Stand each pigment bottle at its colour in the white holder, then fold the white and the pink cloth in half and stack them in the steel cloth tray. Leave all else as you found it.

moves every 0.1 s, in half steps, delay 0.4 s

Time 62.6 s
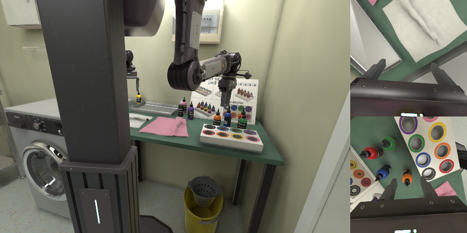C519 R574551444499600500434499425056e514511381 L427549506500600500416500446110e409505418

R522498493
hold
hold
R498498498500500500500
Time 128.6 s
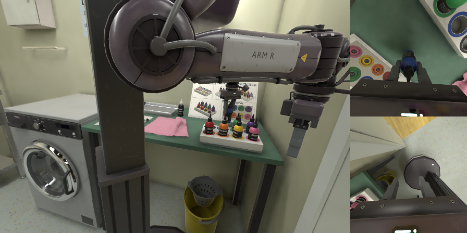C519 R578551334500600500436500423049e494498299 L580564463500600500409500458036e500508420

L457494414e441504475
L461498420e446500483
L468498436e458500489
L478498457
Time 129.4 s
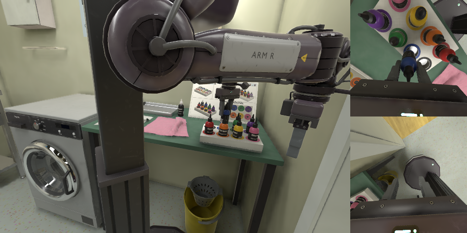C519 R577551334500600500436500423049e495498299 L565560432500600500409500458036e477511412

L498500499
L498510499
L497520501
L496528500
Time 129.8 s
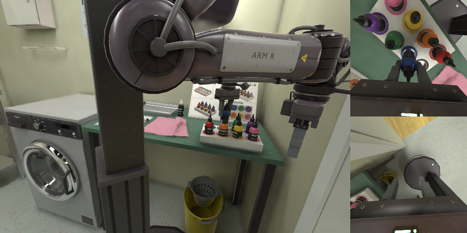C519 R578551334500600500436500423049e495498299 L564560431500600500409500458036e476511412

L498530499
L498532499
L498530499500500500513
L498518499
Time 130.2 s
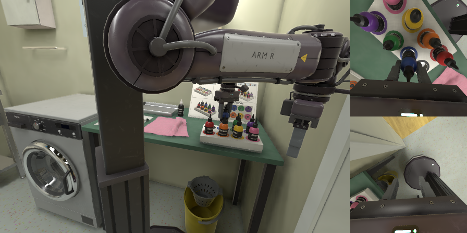C519 R578551334500600500436500423049e494498299 L564565431500600500409500458036e476511411

hold
hold
hold
hold
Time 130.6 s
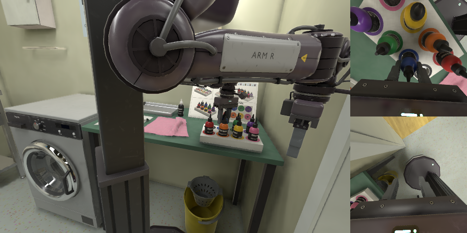C519 R578551334500600500436500423049e494498299 L564571431500600500409499458037e477511410

L498480499
L498456499
L497432501
L495418504500500500507
L485430519
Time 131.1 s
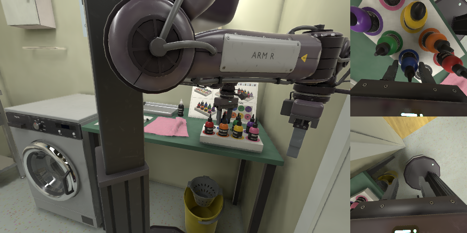C519 R578551334500600500436500423049e495498299 L564570431500600500409499458049e477511410

L472454535
L457480559
L447496578
L442502584
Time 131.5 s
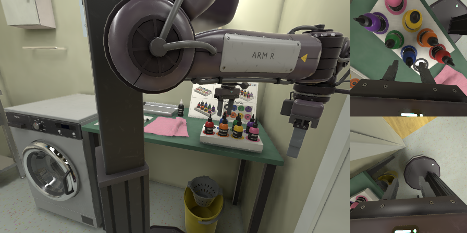C519 R578551334500600500436500423049e495498299 L564555432500600500409500458049e476511413

L442500584
L441502586
L442502587e510500485
L442502587e518500491
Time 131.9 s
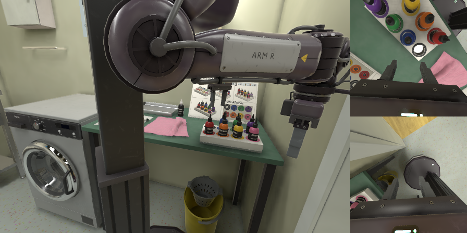C519 R578551334500600500436500423049e495498299 L554552446500600499409500458056e472510410

L442502584e520502501
L442502584
L443502585
L442500587503500499500
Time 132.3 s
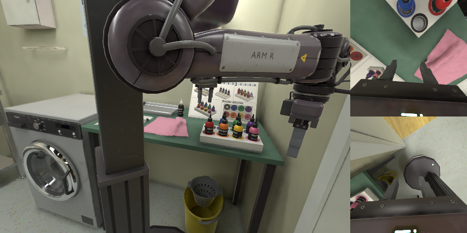C519 R577551334500600500436500424049e495498299 L542552465500600499409500458056e475510406

L441500586
L443500583
L447500578
L458500562
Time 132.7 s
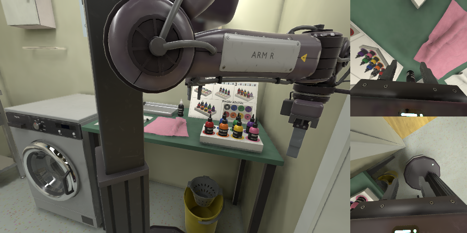C519 R578551334500600500436500423049e495498299 L529553484500600499409500458056e481511410

L470500539
L484498517
hold
hold
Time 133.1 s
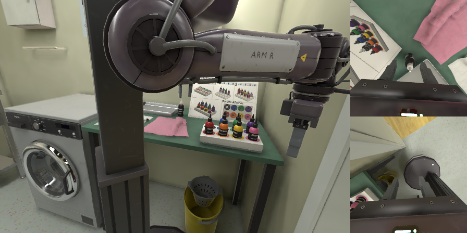C519 R577551334500600500436500423049e494498299 L517553502501600500409500458056e485510419

L501498498
L498500499
L498512499
L497528496
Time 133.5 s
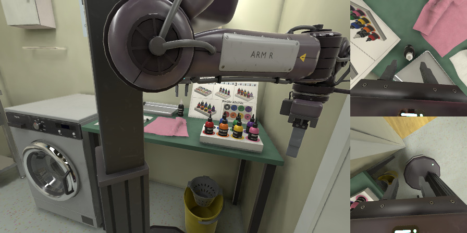C519 R577551334500600500436500423049e494498299 L514553506501600500409500458056e485510421

L497548494499498502500
L497562494
L497560496502500501500
L499552497
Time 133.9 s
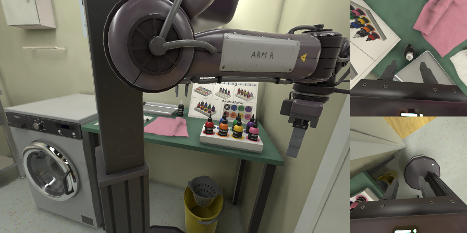C519 R577551334500600500436500423049e495498299 L514556506500600500409500458056e485510421

L499540497
L499528497
L498514499
hold
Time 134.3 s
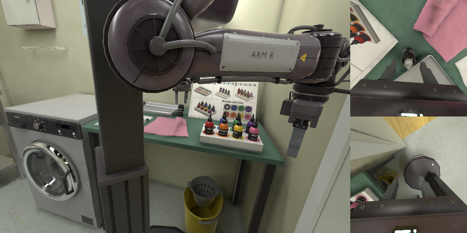C519 R577551334500600500436500423049e495498299 L514568506499600500410499457056e485510420

hold
L499496497500500500477
L499498497
hold
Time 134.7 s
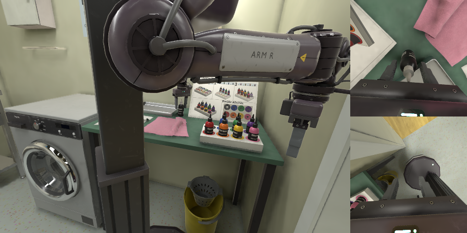C519 R577551334500600500436500423049e495498299 L514574506499600500410500457056e485510420

hold
hold
hold
L499498497
hold
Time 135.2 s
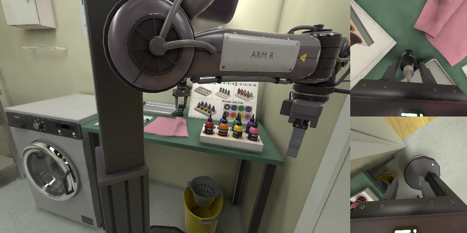C519 R577551334500600500436500423049e495498299 L514574506499600500410500457038e485510420

L499498497500500500495
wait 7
L500498496
hold
hold
hold
L499478497
L500456496
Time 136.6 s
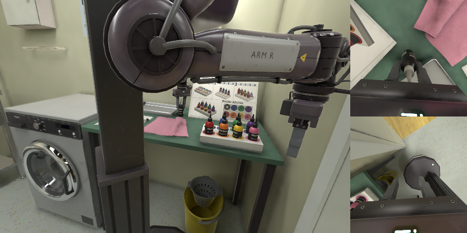C519 R577551334500600500436500423049e495498299 L514574506499600500410499457036e485510420

L507444483
L514446465
L528462438
L540480417
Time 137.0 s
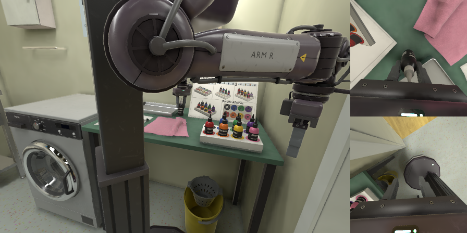C519 R577551334500600500436500423049e495498299 L514569506499600500410500457036e485510420

L545490406
L545492402
L546494400
L548494401
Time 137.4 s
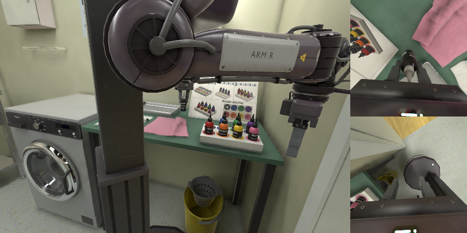C519 R577551334500600500436500423049e495498299 L520561493499600500410499457036e481511412

L547492403
L546492404
L547494403
L547496403e477496506
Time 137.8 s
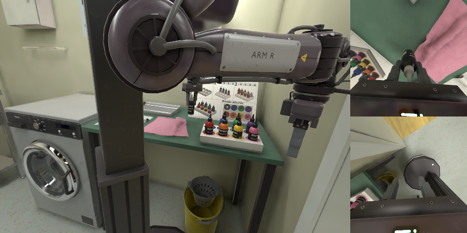C519 R577551334500600500436500423049e495498299 L531560472499600501410499457036e472510404

L546498405
L542498412
L533502434
L521506457
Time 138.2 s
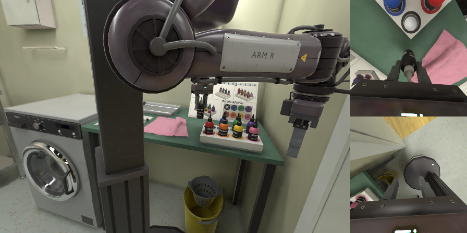C519 R578551334500600500436500423049e495498299 L541559451499600501410499457036e465508404

L509504478
hold
hold
hold
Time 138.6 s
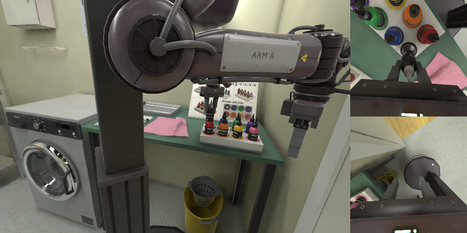C519 R578551334500600500436500423049e495498299 L549560436499600500410499457036e463508408

hold
hold
L499500502
hold
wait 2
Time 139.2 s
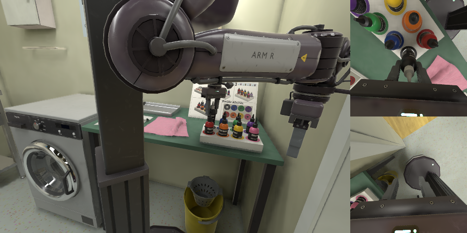C519 R578551334500600500436500423049e495498299 L549560435499600500410499457036e464508408

L497510501
L497520501
L496528500
L498532499
L498534499
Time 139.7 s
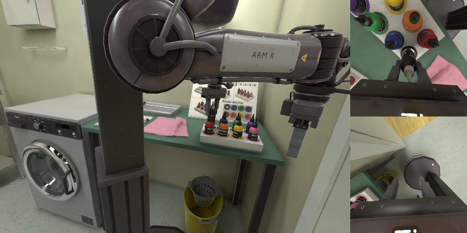C519 R578551334500600500436500423049e495498299 L549561435499600500410500457036e464509408

L498528499
L498516499
hold
hold
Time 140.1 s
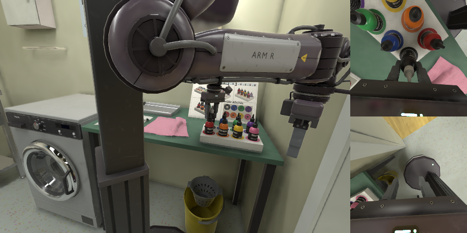C519 R578551334500600500436500423049e495498299 L549568435499600500410499457036e464509406

L498498499
L498500499500500500513
hold
hold
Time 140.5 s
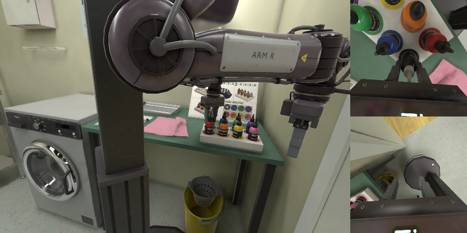C519 R578551334500600500436500423049e495498299 L549571435499600500410499457036e465509406

hold
L498498499
hold
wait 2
R500500518500506500500 L498484499
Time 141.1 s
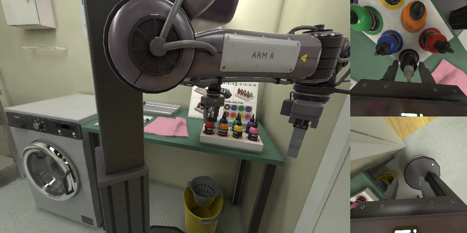C519 R578551334500600500436500423049e495498299 L549571435499600500410499457049e465509406

R501500541500512500500 L498464499
R505498568500518500500 L498442499
R504498590500524500500 L500428500
R503500601500528500500 L510430507500502500500
R504500604500530500500 L520444513500506500500
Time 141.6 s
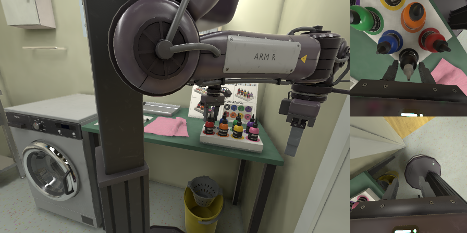C519 R578551338500600500432500426049e498500297 L549567435499600500410500457049e464509406

R505498607502530501500 L537466524500510500500
R503498606503530499500 L551484532501512498500
R504498604501530498500 L549494528499512497500
R504498595500528500500 L534498521498510499500
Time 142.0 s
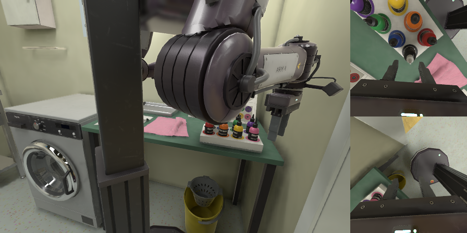C519 R579551360500600499419500442049e516507296 L551553437499600500409500459049e466509411

R501498575502520501500 L516500508
R498498551503514499500 L504498502
R499498524
hold
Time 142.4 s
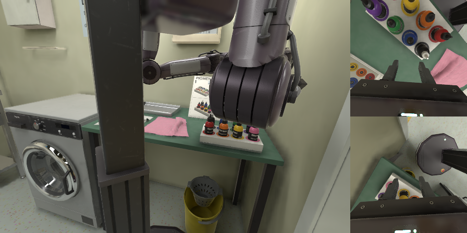C519 R581551382500600499408500461049e532511308 L561551443500600500406500467049e477511413

hold
hold
hold
hold
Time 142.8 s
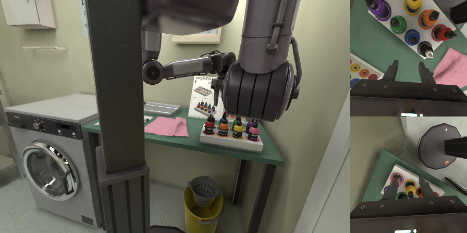C519 R581551390501600500406500467049e535511312 L562551443500600500405500468049e478511413

B499502503
B497506510
B495513521
L493500501501500498500 B492520533
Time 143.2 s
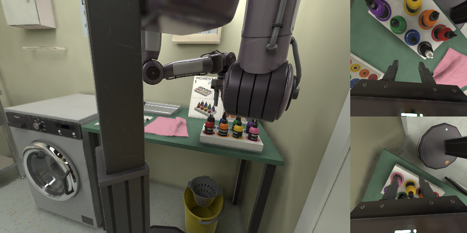C519 R581551390500600500406500467049e535511312 L562551443500600500405500467049e478511413

R493498505 L493500505 B488527544
B485533553
B483537560
B481540567
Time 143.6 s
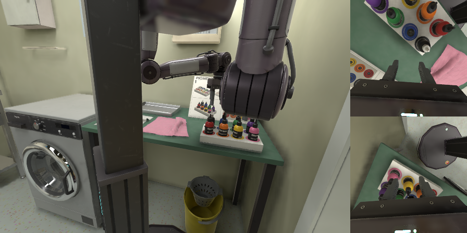C519 R575551397500600500408500461049e533511318 L553551450500600500408500462049e470511415

B479543572
B478545576
B478546577
B478546577
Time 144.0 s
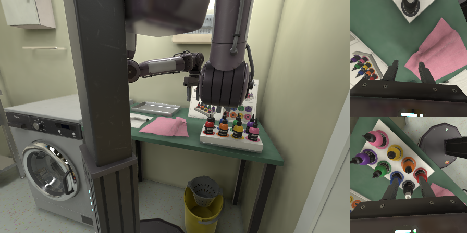C519 R550551422500600500416500445049e525511336 L519551470501600500416501446049e444511420

B478546576
B479544573
B481540567
B483536561
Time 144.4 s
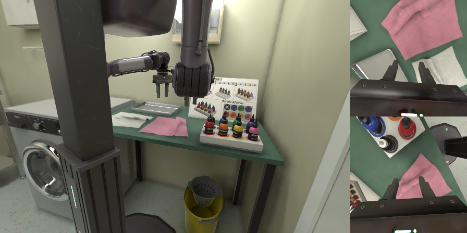C519 R514551446500600500431500427049e509511356 L473551486501600500431501428049e412511419

B485532553
B488526544
B491520533
B494514523
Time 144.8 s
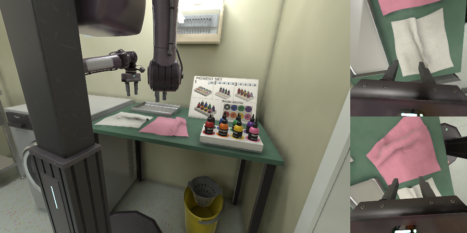C519 R477551460501600500448500415049e492511371 L428551490501600500448501415049e383511412

B498507511
hold
hold
hold
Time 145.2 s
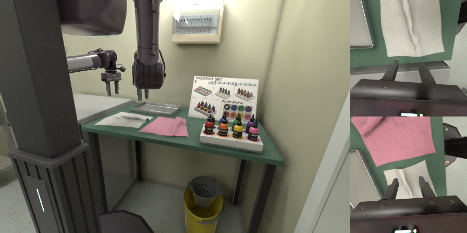C519 R457551463501600500458500409049e481511377 L406551488501600501457501410049e369511406

hold
hold
hold
hold
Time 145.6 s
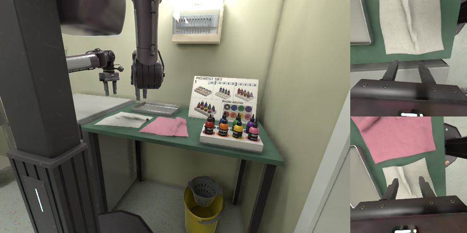C519 R458551464500600500458500409049e481511377 L406551488500600501457501410049e369511407

hold
hold
R501500496500500500460 L501500498
R495506483500498500460 L500512492500498500500
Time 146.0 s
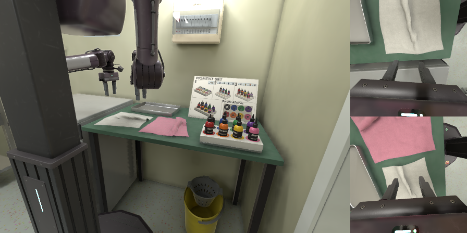C519 R457551464500600500458500409049e481511377 L405551488500600501457501410049e369511406

R488516466500496500460 L497526484500496500500
R482530445500494500500 L496542478500494500500
R480542433500492500500 L497554474500492500500
R483556442500494500462 L497548476500492500500
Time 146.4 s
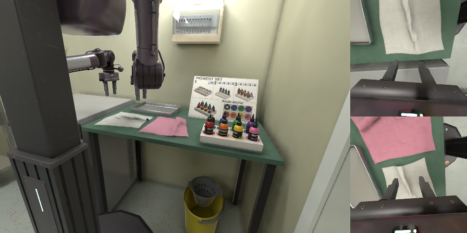C519 R457552463500600500458500409049e481511376 L406552488500600501458501409049e368511406

R489568464501496502500 L497534484
R495582483 L498518494501498502500
R498590494
R498580499 L500498500
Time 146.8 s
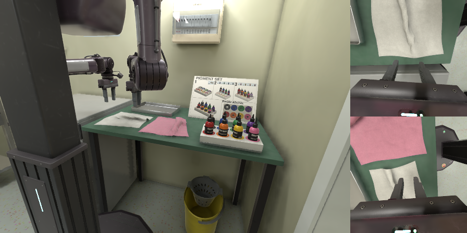C519 R453561451501600500463500407009e486510366 L405562483500600500463500407049e368510401

R499564498
R501546498
R501530498
R499514498
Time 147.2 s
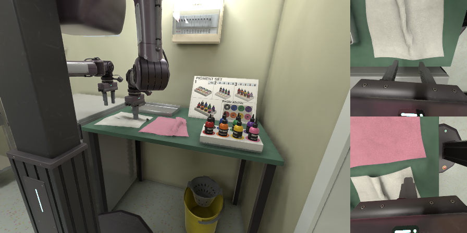C519 R452580449500600500464500407000e485510366 L405565483500600500464500407049e367510400

hold
hold
hold
hold
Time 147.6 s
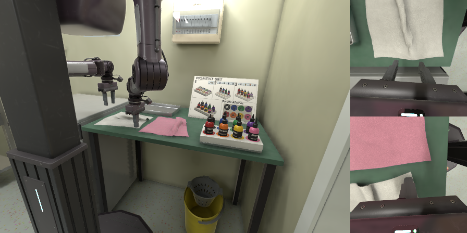C519 R452587448500600500464500407000e485510367 L405565482500600500464500407049e367510400

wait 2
R497502488
R493502475
R489502462
R486502452
R487502448
R487504448
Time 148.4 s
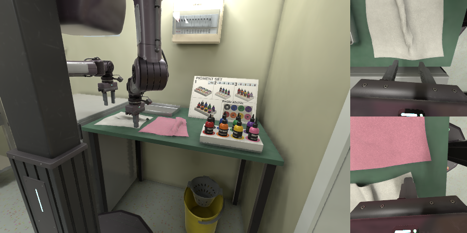C519 R452587448500600501464500407000e485510365 L405565482500600500464500407049e367510400

R487504456
R491504463
R494504473
hold
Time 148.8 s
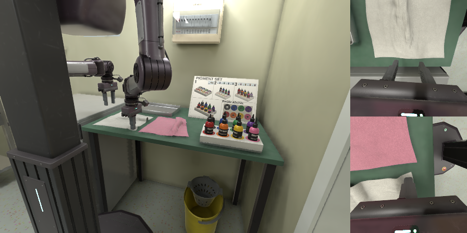C519 R449587439500600501464501407000e489508359 L405565482500600500464500407049e367510400

hold
hold
R499484490 L499508496499500498500
R500464494498500499540 L499518496
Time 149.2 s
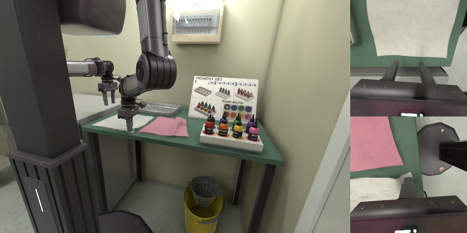C519 R447587434500600501464501407000e491508357 L405565482500600500464500407049e367510400

R504448513500500500540 L501522496
R509444531500500500540 L499520498
R519456557498500501540 L500512500
R525472580498500499537
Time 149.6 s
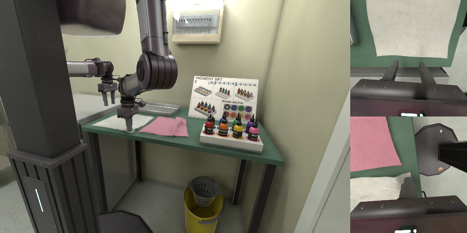C519 R447583433500600500464500407000e491507357 L404567482500600500464500407049e368510399

R528480590
R528480588
R521484567500500500500
R517490543
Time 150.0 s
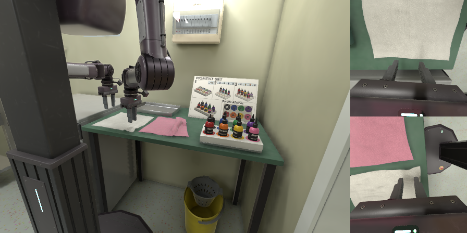C519 R451574445500600499464499407039e487509363 L405570482500600500464500407049e369510399

R510494520
hold
hold
hold
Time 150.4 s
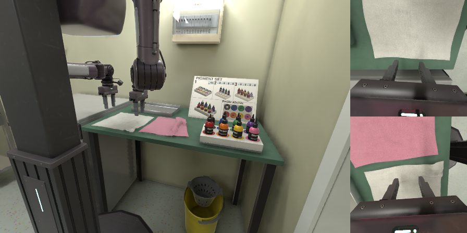C519 R456571460500600499463499407048e482511374 L404570482500600500464500407049e369510399

R501512502500498500500 L501512496500498500500
R503526503500496500500 L502526491500496500500
R503542503502494499500 L502544485500492500500
R503552503502492501500 L501556483500492500500
